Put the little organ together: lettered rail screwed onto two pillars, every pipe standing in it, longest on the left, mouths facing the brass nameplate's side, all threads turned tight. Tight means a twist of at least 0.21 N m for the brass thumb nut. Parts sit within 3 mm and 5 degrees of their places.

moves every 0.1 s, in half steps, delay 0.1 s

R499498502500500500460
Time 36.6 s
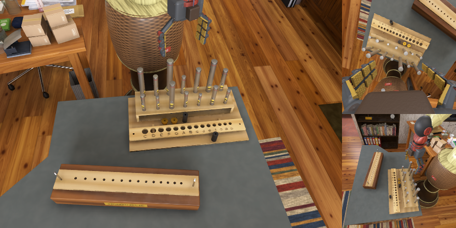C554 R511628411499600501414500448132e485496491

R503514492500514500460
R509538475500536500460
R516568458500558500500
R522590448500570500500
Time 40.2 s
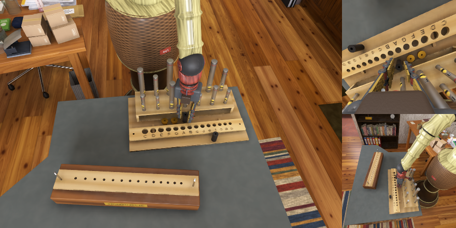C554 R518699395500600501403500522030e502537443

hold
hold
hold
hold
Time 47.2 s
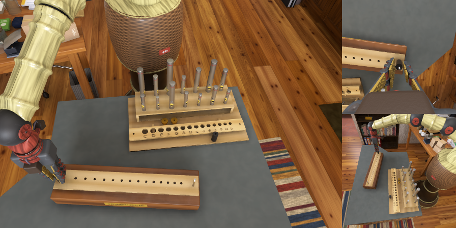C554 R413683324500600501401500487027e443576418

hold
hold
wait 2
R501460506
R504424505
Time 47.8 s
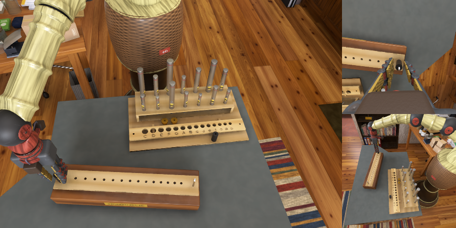C554 R413683324500600501401500487033e443577418

R513386506500496500500
R529386517500490500497
R563418527500480500500
R598464540500470500500
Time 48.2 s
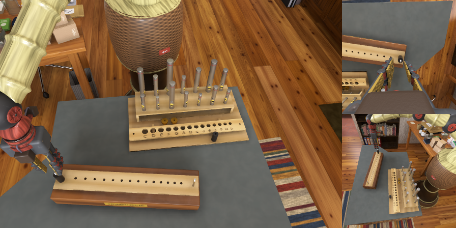C554 R415665325499600500401499484033e445563422

R618504546503462499500
R621518546503462499500
R617528548501462498500
R617528548500462500500
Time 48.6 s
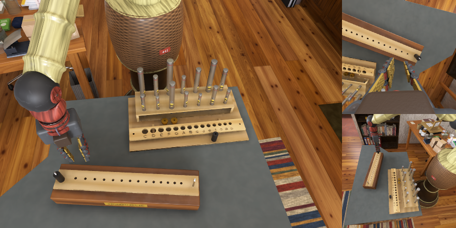C554 R434662332499600501407499464030e456549427

R616526550500462500500
R618526549501462498500
R618528549501462498500
R618528546501462498500
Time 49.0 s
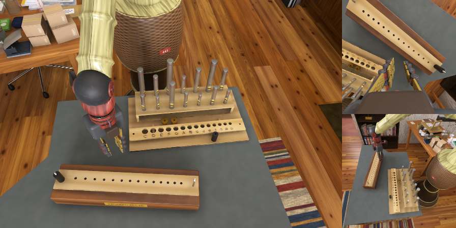C554 R461670343499600501422499437030e468542430

R618530546501462498500
R617528548501462498500
R618528549501462498500
R618526549499462497500
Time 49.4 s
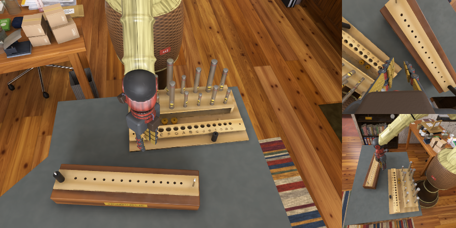C554 R483676350499600501439500421030e481540433

R617528548499462497500
R617528548501462498500
R618530546500462500500
R618530546500462500500
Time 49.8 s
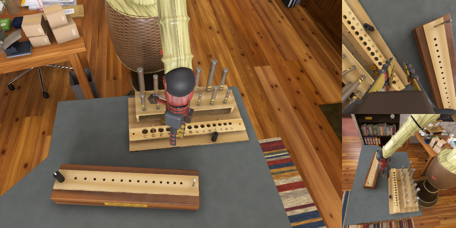C554 R510683361499600501466501406030e494541435

R615528547499464497500
R606526546499466497500
R589522539499472497500
R571516530501476498500
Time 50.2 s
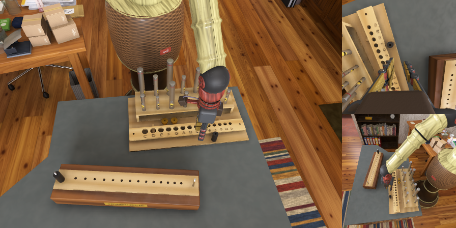C554 R531689369499600501489501401030e508544438

R547508519501484498500
R528504511501490498500
R511500505
hold
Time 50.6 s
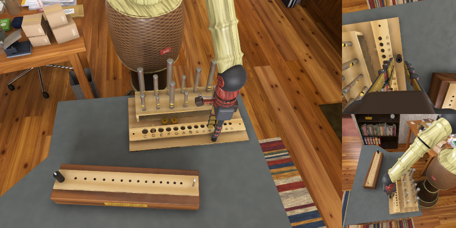C554 R545693374499600501504501400030e514546439

R499496502
hold
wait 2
R497496501
R496498499
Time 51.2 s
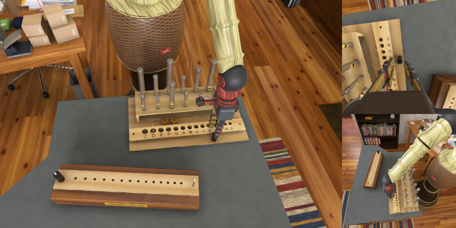C554 R545693374499600501505501400030e515546439

hold
hold
hold
R497506501
R497518501
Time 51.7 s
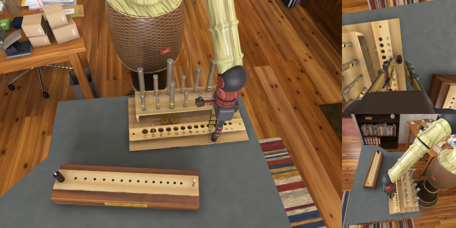C554 R545693374500600501505501400030e514547439

R497528501
R498524499
R499514502
R499502502
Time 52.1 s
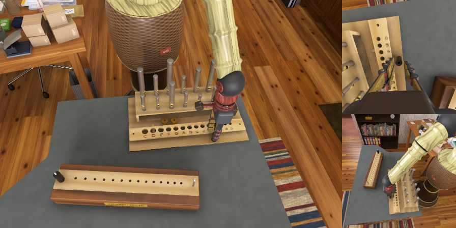C554 R545698374499600501505501400030e515550437

hold
R499496502498500499470
hold
hold
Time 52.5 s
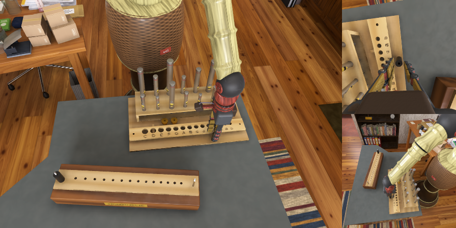C554 R545699374500600501505501400030e515551437

hold
hold
hold
hold
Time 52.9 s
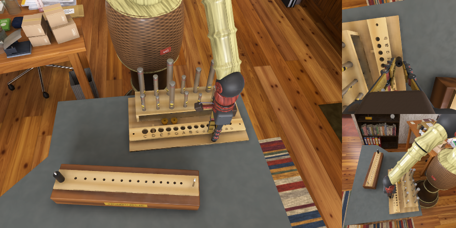C554 R545699374500600501505501400021e515551437

hold
hold
hold
R497462501
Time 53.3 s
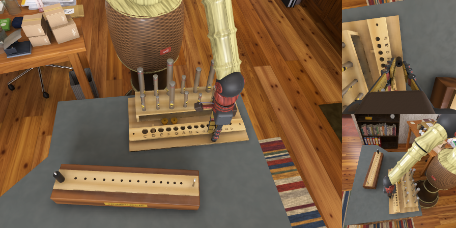C554 R545699374500600501505501400020e515551437

R496426499
R493392488
R485390476502502501500
R471404442502504501500
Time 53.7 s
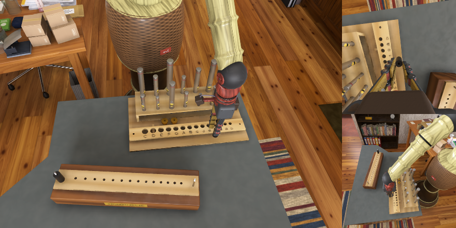C554 R544687373500600500505500400020e513542441

R457430412
R449454395502504501500
R445464387500506500500
R444466389498506499500
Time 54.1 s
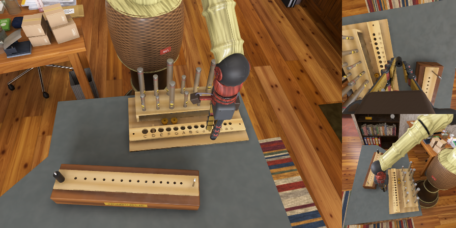C554 R537671357500600501503501400020e507541437

R446464393498504499500
R448464397497504501500
R451470403497504501500
R460480419497504501500
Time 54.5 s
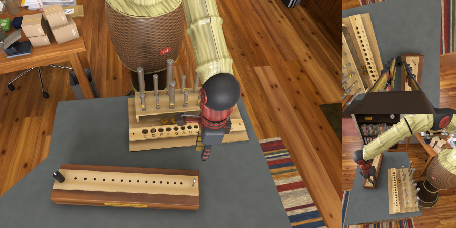C554 R526665335500600502499502400020e501552427

R470490440497504501500
R483504467
R495510489
R501508503
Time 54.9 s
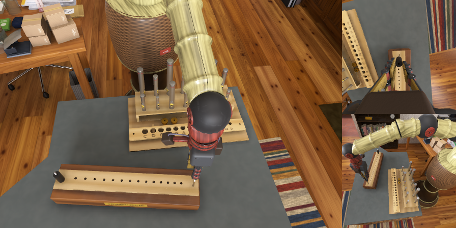C554 R520663321500600501496501400020e498564420

R502500504
hold
hold
hold
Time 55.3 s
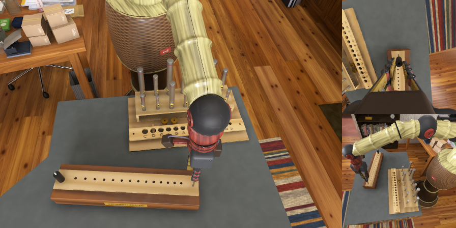C554 R520665320500600501496501400020e498565419

R499496504
hold
R500494507
hold
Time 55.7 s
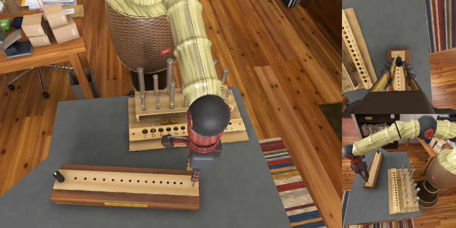C554 R519665320500600501496501400020e498565419

R501496506
hold
hold
R501504506
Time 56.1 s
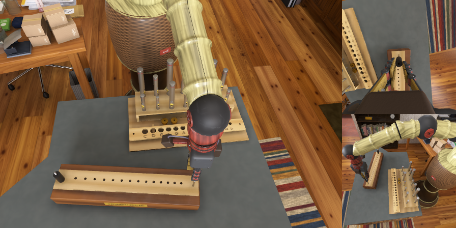C554 R520665321500600501496501400020e498565419

R501512506
R501518506
R499514504
R499506504
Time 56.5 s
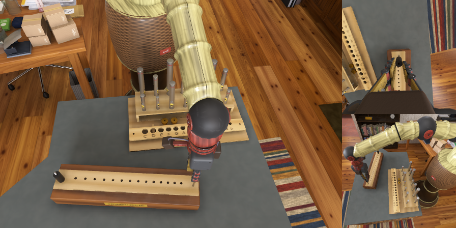C554 R520668321500600501496501400020e498566419

R499500504
hold
hold
R499514504
R501534503
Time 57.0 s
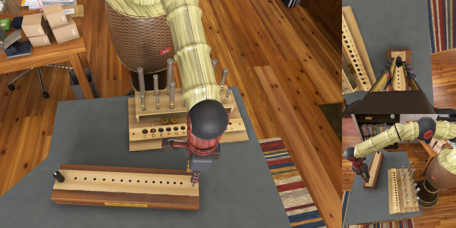C554 R520670321500600501496501400020e498567419

R501554506
R502558504
R501544506
R499526504
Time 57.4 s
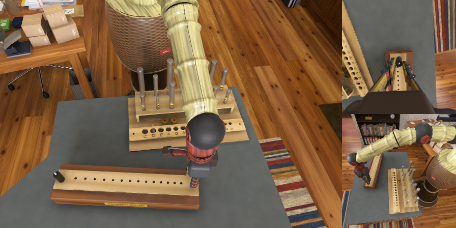C554 R520681321500600501496501400020e498573417

hold
R499498504
hold
hold
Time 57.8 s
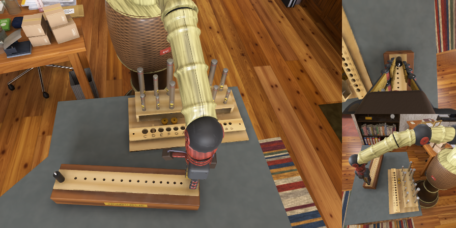C554 R520683321500600501496501400020e498575417

R499496504500500500512
hold
hold
hold
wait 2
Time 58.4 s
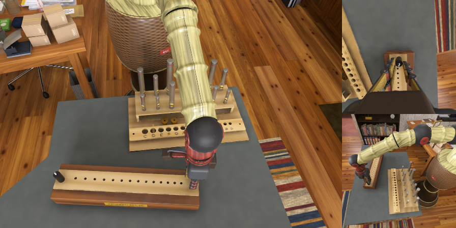C554 R520683321500600501496501400025e498575417

hold
hold
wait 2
R501462506
R501426506
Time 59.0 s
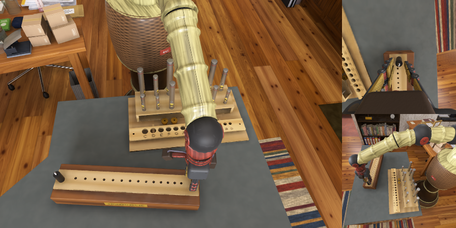C554 R520683321500600501496501400032e498575417

R501388510
R500386526500498500528
R500424558502496501500
R501478589502494501500
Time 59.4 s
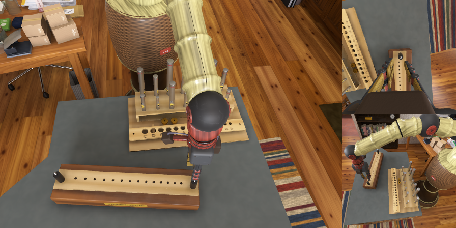C554 R520665323500600500497500400032e498561421

R502532609502492501500
R502554606500492500500
R502570606502494501500
R500572605502494501500
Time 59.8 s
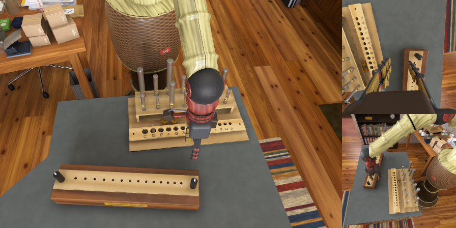C554 R520670345500600500502500400056e498545431

R500574605502492501500
R500572605503492499500
R499570603501494498500
R500566598500494500500
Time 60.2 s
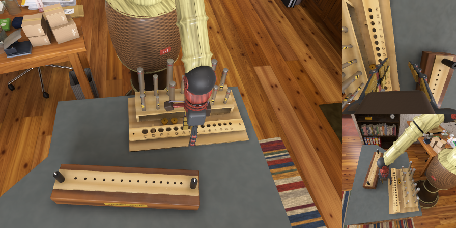C554 R520686366500600501507501400060e500542436

R500556584500494500500
R502544566502494501500
R501528546
R499518531
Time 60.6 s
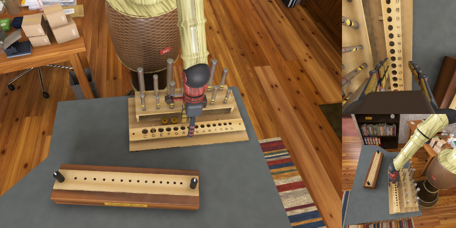C554 R521697381499600501512501401060e502542439

R498504513
R498500506
hold
hold
hold
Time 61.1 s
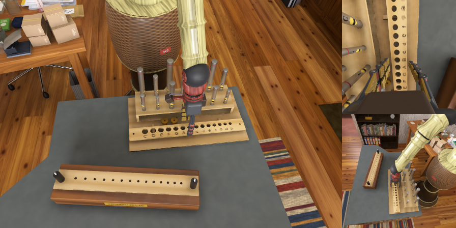C554 R520699384499600501512501401060e502543440

hold
R500496500
hold
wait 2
R499520502
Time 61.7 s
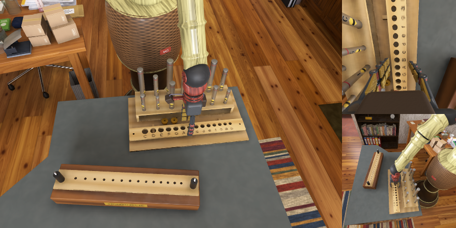C554 R521699384499600501512501401060e502543440

R499540502498500499460
R498536503500500500460
R499512502500500500460
R499496502
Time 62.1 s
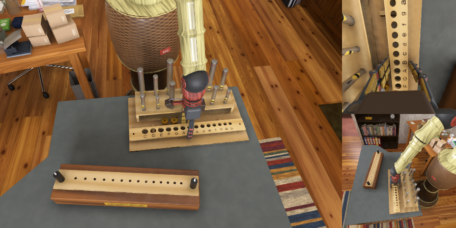C554 R520705384499600501512501401060e503547437

R498496503498500499460
R499496502498500499490
R499496502500500500490
R500496500500500500490
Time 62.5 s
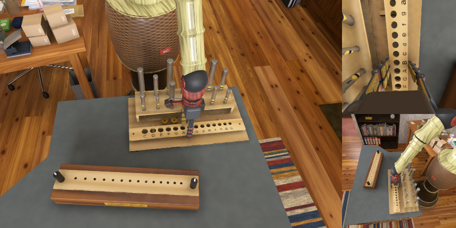C554 R520705384500600501512501401053e503547437

hold
R501496503
hold
hold
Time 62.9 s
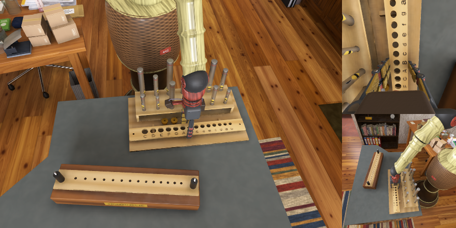C554 R520705384499600501512501401053e503547437

hold
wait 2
R499462502
R497426501
R496392495
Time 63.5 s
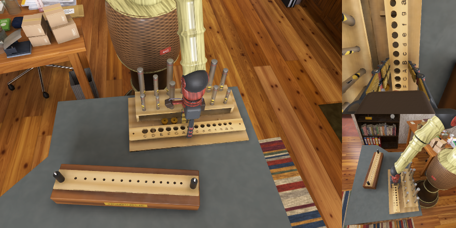C554 R520704384499600501512501401053e503546438

R488382492
R472388470502502501500
R451406444502506501500
R432440422502508501500
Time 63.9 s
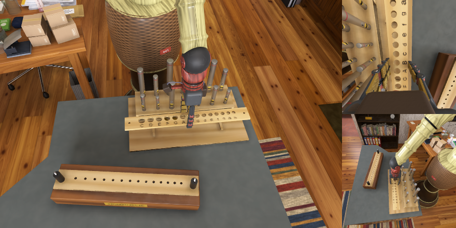C554 R519684382500600500512500401053e498532446

R421466409500508500500
R415484408500506500500
R415486408500506500500
R416486409499508502500
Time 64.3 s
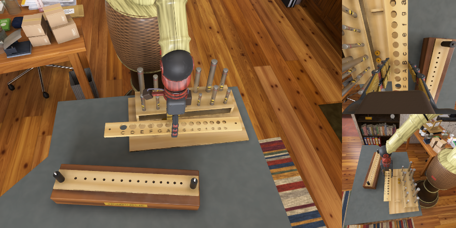C554 R503674363500600502506502400053e489533440

R416488409497508501500
R418488410497508501500
R419488408497506501500
R422488411498506503500
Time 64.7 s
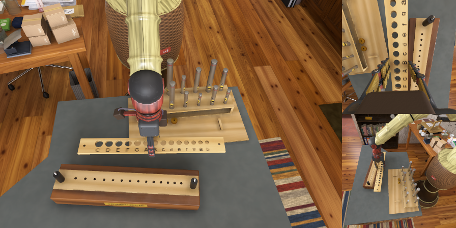C554 R485672344500600502501502400053e480543430

R427492418499506502500
R440496434497506501500
R454502450497504501500
R474508474
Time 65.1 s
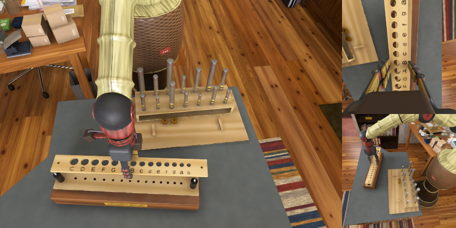C554 R470671327500600503496503400053e473556421

R491514492
hold
R502500504
hold
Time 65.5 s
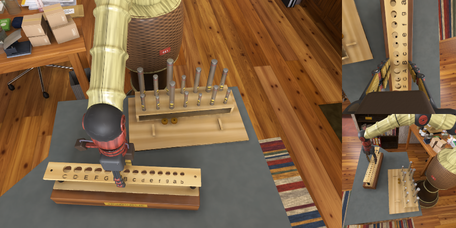C554 R467674323499600502496502400053e471562419

hold
hold
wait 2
R501494506
hold
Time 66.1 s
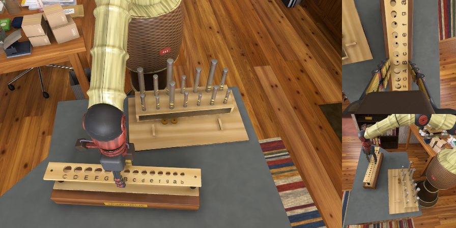C554 R467674323499600502496502400053e471562419

hold
hold
R502504504
R502512504
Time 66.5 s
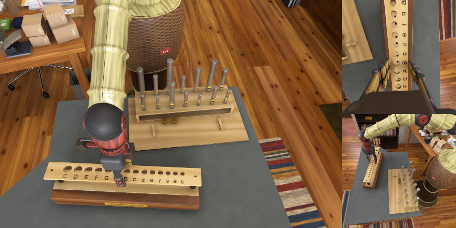C554 R467674323499600502496502400053e471562419

R501518506
R499518504
R499520504
R501520503
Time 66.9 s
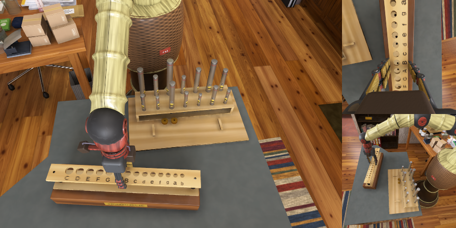C554 R467679323499600502496502400053e471564418

R501510503
hold
R502496504
hold
hold
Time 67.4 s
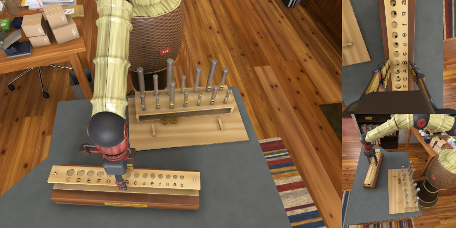C554 R467681323499600502496502400053e471566418

hold
hold
R499496504500500500513
hold
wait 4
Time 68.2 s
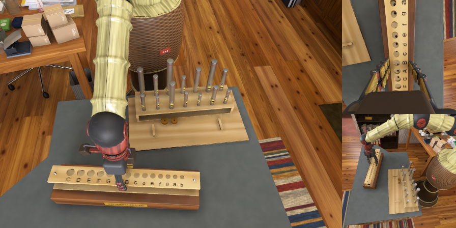C554 R467681323499600502496502400058e471566418

hold
hold
R502460504500502500500
R505428511500508500473
R520424532497538501500
